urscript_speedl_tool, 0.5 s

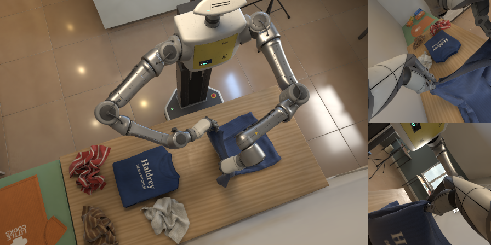R 150 1304 428, 60 80 8, 57 -49 66, 0, tips 17 41 136, 24 55 136, 7 53 136, -11 51 132. L 214 1304 233, 16 98 5, 93 -17 31, 0, tips 17 -41 135, 26 -54 136, 7 -54 136, -11 -51 132. Base. Camera 2459, 0 94 33, 100 0 0

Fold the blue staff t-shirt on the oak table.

speedl(in_tool([0.025, -0.049, 0.004, 0.06, 0.01, 0.04]), a=5) # right
rq_move(255) # right
set_thumb([0.000, 0.000, 0.000]) # right
set_index([0.000, 0.000, 0.000]) # right
set_middle([0.000, 0.000, 0.000]) # right
set_ring([0.000, 0.000, 0.000]) # right
speedl(in_tool([0.000, -0.045, 0.030, 0.00, 0.00, 0.00]), a=5) # left
rq_move(254) # left
set_thumb([0.000, 0.000, 0.000]) # left
set_index([0.000, 0.000, 0.000]) # left
set_middle([0.000, 0.000, 0.000]) # left
set_ring([0.000, 0.000, 0.000]) # left
set_base([0.000, 0.000, 0.000])
